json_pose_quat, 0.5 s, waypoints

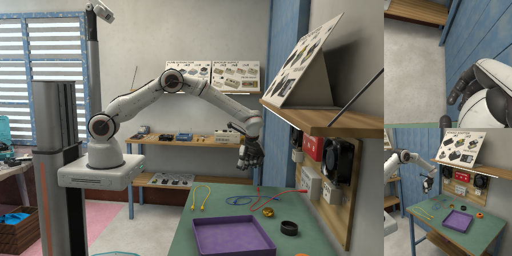R 678 237 847, -28 -17 -94, 40 87 -27, 11, tips 25 44 155, 25 90 157, 9 62 105, -14 57 94, -31 56 85. Base. Camera 610 -1060 1297, -14 97 -18, 99 15 1
{"arm": {"position": [0.678, 0.237, 0.847], "rotation": [0.120, -0.224, -0.960, 0.114], "gripper": 0.011, "thumb": [0.025, 0.044, 0.155], "index": [0.025, 0.090, 0.157], "middle": [0.009, 0.062, 0.105], "ring": [-0.014, 0.057, 0.094], "little": [-0.031, 0.056, 0.085]}, "base": [0.000, 0.000, 0.000]}

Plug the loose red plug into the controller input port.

{"arm": {"position": [0.715, 0.224, 0.849], "rotation": [0.114, -0.457, -0.882, 0.006], "index": [0.025, 0.089, 0.157], "little": [-0.030, 0.056, 0.085]}}
